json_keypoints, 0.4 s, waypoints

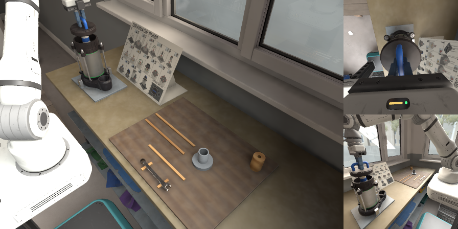R 489 489 336, 0 1 -100, 100 0 0, 13. Base. Camera 45 -650 809, 49 55 -68, 74 -67 -1
{"arm": {"points": [489.6, 488.8, 456.0, 472.8, 489.6, 336.0, 506.1, 489.4, 336.0]}, "base": [0.0, 0.0, 0.000]}

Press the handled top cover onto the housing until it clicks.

{"arm": {"points": [488.8, 493.2, 444.8, 478.7, 494.3, 324.8, 498.7, 494.3, 324.8]}, "base": [-0.1, 0.0, 0.000]}
